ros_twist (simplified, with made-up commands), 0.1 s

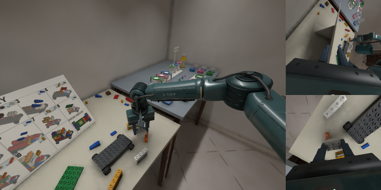R 483 -28 65, 2 -1 -100, -20 98 -2, 46. L 502 507 301, 35 -67 -66, -46 -73 49, 26. Base. Camera 118 -7 489, 84 -7 -53, -8 -100 0

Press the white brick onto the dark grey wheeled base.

right_twist: {linear: {x: -0.111, y: 0.190, z: 0.030}, angular: {x: -0.01, y: 0.07, z: 0.68}}
right_gripper: {position: 0.037}
left_twist: {linear: {x: 0.000, y: 0.000, z: 0.000}, angular: {x: 0.00, y: 0.00, z: 0.00}}
left_gripper: {position: 0.026}
cmd_vel: {linear: {x: 0.000, y: 0.000}, angular: {z: 0.00}}
